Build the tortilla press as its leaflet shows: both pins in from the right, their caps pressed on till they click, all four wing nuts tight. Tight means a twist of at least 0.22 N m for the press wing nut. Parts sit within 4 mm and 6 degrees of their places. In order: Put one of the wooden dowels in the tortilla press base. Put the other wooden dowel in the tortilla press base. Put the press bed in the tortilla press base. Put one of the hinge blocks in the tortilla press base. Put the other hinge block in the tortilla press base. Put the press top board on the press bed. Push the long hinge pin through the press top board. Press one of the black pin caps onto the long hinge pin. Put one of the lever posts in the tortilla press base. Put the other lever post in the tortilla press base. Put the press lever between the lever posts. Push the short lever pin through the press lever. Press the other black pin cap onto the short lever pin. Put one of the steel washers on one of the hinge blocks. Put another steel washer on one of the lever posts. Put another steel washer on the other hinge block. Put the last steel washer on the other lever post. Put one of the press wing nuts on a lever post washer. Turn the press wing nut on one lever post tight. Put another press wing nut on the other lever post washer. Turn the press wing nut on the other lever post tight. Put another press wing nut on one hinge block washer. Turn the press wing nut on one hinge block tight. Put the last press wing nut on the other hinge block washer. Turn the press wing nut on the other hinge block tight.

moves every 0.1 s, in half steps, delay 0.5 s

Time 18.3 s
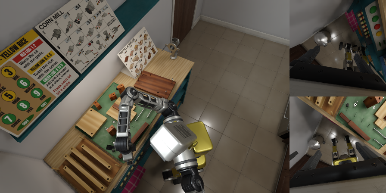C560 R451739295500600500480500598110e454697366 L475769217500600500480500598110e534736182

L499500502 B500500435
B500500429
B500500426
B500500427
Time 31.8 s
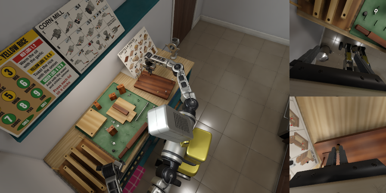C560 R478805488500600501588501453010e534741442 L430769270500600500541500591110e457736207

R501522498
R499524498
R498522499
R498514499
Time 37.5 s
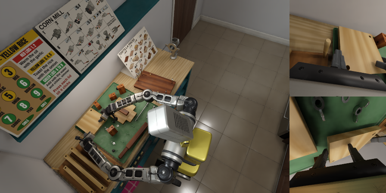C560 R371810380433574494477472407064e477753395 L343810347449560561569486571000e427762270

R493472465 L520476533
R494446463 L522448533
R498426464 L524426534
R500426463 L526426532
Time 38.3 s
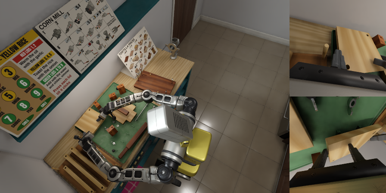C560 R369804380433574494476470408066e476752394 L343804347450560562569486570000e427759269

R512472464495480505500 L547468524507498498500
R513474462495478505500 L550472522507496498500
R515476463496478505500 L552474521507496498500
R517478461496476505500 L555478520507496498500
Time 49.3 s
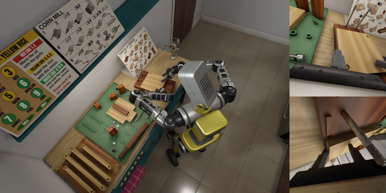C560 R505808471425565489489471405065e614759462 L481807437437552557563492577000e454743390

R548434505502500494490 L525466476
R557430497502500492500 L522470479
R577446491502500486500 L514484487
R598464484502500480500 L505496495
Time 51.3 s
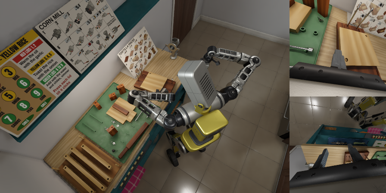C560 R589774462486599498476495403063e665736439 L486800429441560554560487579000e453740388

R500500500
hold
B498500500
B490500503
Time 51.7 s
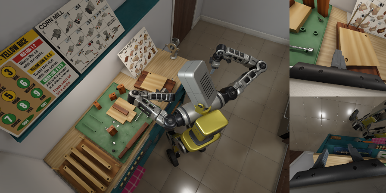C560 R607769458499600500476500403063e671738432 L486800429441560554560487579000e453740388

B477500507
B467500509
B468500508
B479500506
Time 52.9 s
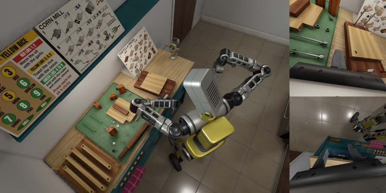C560 R605769452500600500482500402063e667738434 L486800414437560550554487583000e454740371

B498500475
R502500499 L502500501 B498500458
R502500501 B500500449
L501500502 B500500448
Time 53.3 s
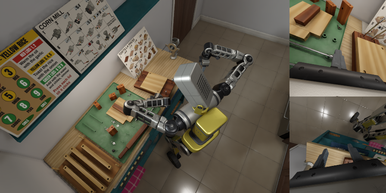C560 R583769467501600500495500400063e650738454 L469800414432560542543487589000e445740367

B500500456
R500500500 B500500473
hold
R498500501 L496500499
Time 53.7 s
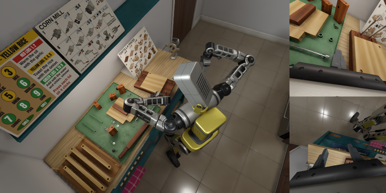C560 R591769465500600500489500401063e657738447 L474800420435560546549487586000e446740374

L499500498
hold
hold
hold
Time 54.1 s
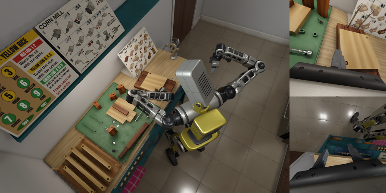C560 R606769460500600500475500403063e669738434 L484800432441560554560487579000e450740390

L471494500494504498500
L437486501489508495500
L415482501485510494500
L404480500481512493500
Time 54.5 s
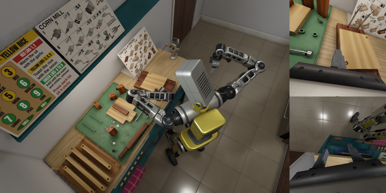C560 R605769460500600500476500403063e668738434 L483800431441560554560487579000e450740389

L400478501482514491500e464476371
L400478501482514491500
L402478501481514493500
L402478501483514493540
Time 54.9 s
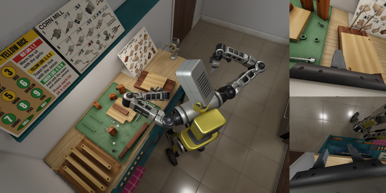C560 R605769460500600500476500403063e668738434 L472798431445566552563491577000e441735374

L400478501484516491540
L400478501484516491540
L402478501484516491538e502494478
L402478501484516491500
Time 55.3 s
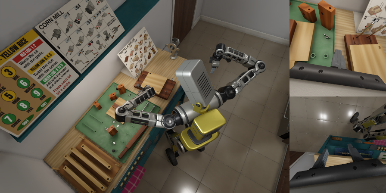C560 R605769460500600500476500403063e668738434 L450793432455576547570498571000e435732348

L400476501484516491500
L401480499484518491500
L402488499484520491500
L404500500484518489500
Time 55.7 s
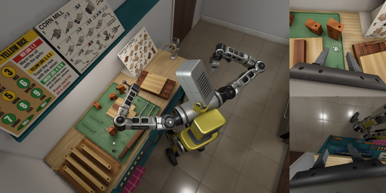C560 R605769460500600500476500403063e668738434 L427788432467585542578500562078e434733338

L420530502490514493500
L441558502495510496500
L465568498496504499500
L486560498
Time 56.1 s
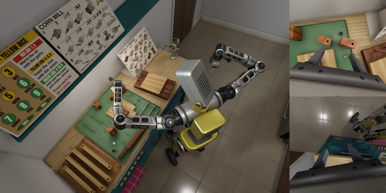C560 R605769460500600500476500403063e668738434 L405784432479591534586501551078e435731343

L496534499
hold
L500500500
hold
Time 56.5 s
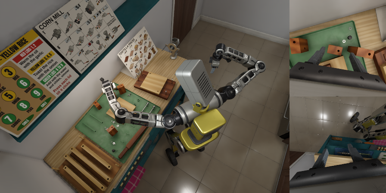C560 R605769460500600500476500403063e668738434 L392794432486594530590499544078e435735353

L500504500
L500526500e501500504
L500546500
L499548502501500502500
L500538500
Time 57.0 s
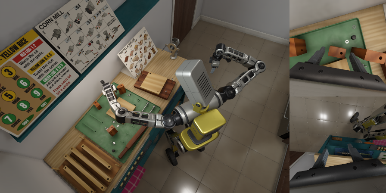C560 R605769460500600500476500403063e668738434 L391799432485594530590500544078e435737353

L501520498
hold
hold
L500500500500500500460
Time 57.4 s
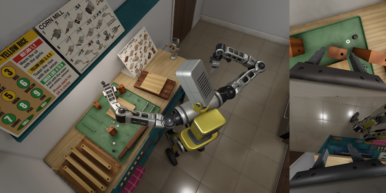C560 R605769460500600500476500403063e668738434 L391805432485594530590500545078e435739354

L500500500500500500460
L500500500500500500460
L499500502500500500490
L499494502500500500490
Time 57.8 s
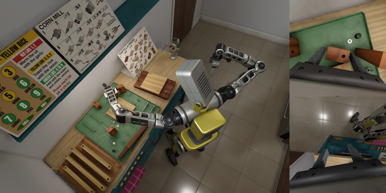C560 R605769460500600500476500403063e668738434 L392809432484594531590500545078e434740354

L500468500500500500490
L500436500
L502412499
L506400500
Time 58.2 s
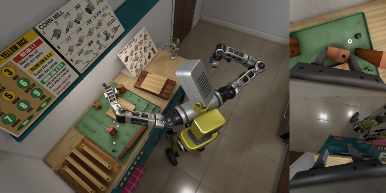C560 R605769460500600500476500403063e668738434 L392809432484594531590501545059e434740355

L523400500
L541408501498504499500
L568432501496516499500
L591458501496526499500e503478474
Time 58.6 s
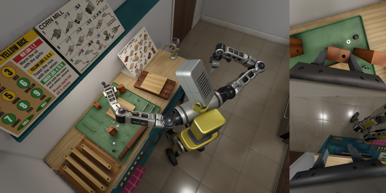C560 R605769460500600500476500403063e668738434 L391800432484594531589501545059e435735353

L602482500497528497500
L608498501497526497500
L610504502499526498500
L608506501499526498500
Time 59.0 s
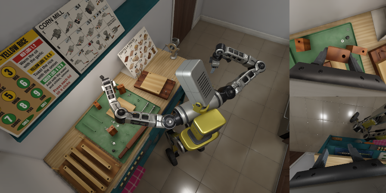C560 R605769460500600500476500403063e668738434 L398779432485594531591501542059e435729349

L608506501499526498500
L610506502498526499500
L610506502500526500500e504486509
L610504502501524498500
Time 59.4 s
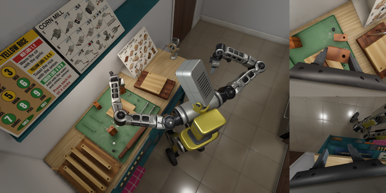C560 R605769460500600500476500403063e668738434 L421775432492595531597501523059e435728344

L608504499499524498500
L608504499501526498500
L608504501501526498500
L608504501501524498500e511478541
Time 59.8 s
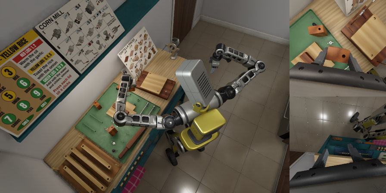C560 R605769460500600500476500403063e668738434 L445776433498595531600501503059e436726345

L608504501502524499500e516474546
L608504501502526499500e518478553
L606504501503526497500e522480556
L602506500503524497500
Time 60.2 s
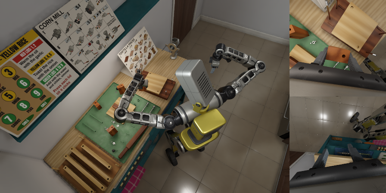C560 R605769460500600500476500403063e668738434 L466777433504595531599501486059e437724349

L579514500502518499500
L550522500502512501500
L523514500
L506504500501502498500
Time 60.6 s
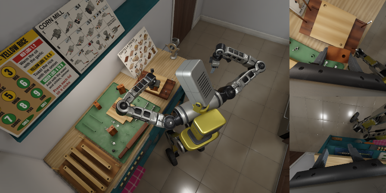C560 R605768460500600500476500403063e668738434 L493778433511595530594500465059e441718363

hold
hold
L498508499
L498518499
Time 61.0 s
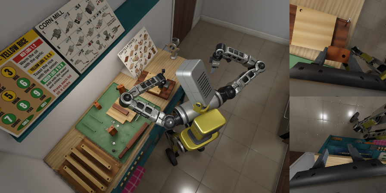C560 R605769460500600500476500403063e668738434 L509782433515594530589501454059e445716372

L498524499
L500528500
L500542500502500501500
L500556500e500518515
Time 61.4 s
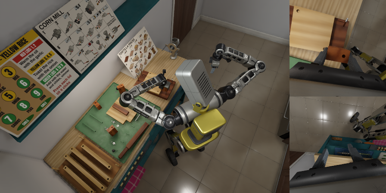C560 R605769460500600500476500403063e668738434 L509782433516594531589500454059e445717371

L500560500502500499500e500520515
L500552500
L500538500
L502526501
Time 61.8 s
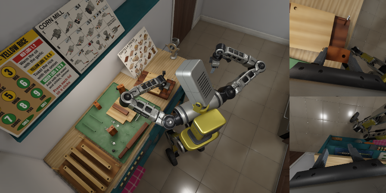C560 R605769460500600500476500403063e668738434 L509788433516594531589500454059e444720373

L500514500498500501500
L500504500495500503500
hold
L498502499500500500500
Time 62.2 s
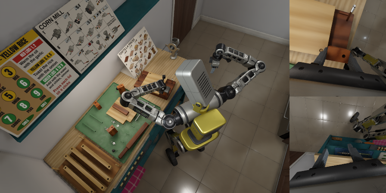C560 R605769460500600500476500403063e668738434 L509800433517593532589500453059e444725376

hold
L500502500
hold
hold
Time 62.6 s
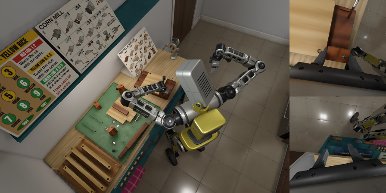C560 R605769460500600500476500403063e668738434 L509803433515594530588500453059e445726378

L500502500500498500519
hold
hold
hold
L500484500
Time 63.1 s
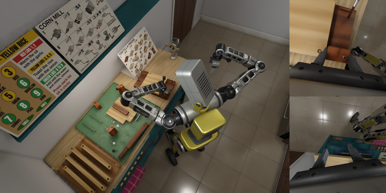C560 R605769460500600500476500403063e668738434 L509803433516594530588500453059e445726377

L500454500
L488430499500498500500
L468420495499494502500
L440438491499488502500e483478437
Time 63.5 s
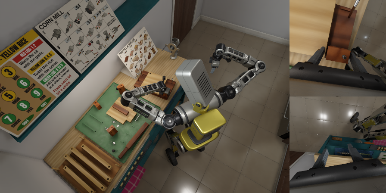C560 R605769460500600500476500403063e668738434 L509803433515594531589500454078e445726378

L414472488499480502500e476498429
L398498486499474504500e473520428
L394506486501472504500e475526426
L394506486501474504500e479528428
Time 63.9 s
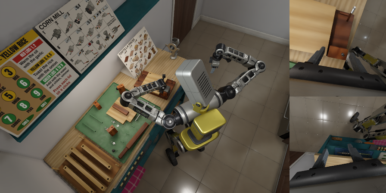C560 R605769460500600500476500403063e668738434 L507792432515594531590501455078e443720371

L394506485501474504500e484526431
L394508485503474503500e491526437
L394508486503474503500
L394508485503474503500
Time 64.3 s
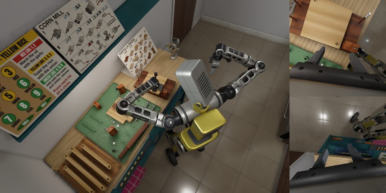C560 R605769460500600500476500403063e668738434 L487787430508594533596502470078e438723354

L394508485503474503500
L394506485503474503476
L394506486505476504500
L394506485505476504500
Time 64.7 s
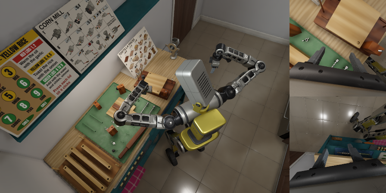C560 R605769460500600500476500403063e668738434 L463788427499594535599505490078e435729340

L394506485505474504500
L394506486507474504500e503506482
L396506487508476502500e502500492
L396504485508476502500
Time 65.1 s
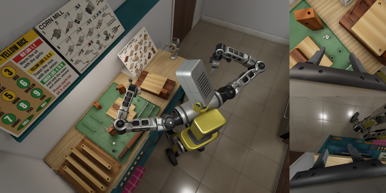C560 R605769460500600500476500403063e668738434 L440789423490592537599506510054e435736331

L394504485508474502500
L394506485510474503500
L396506485510476503500
L394506485510476503500
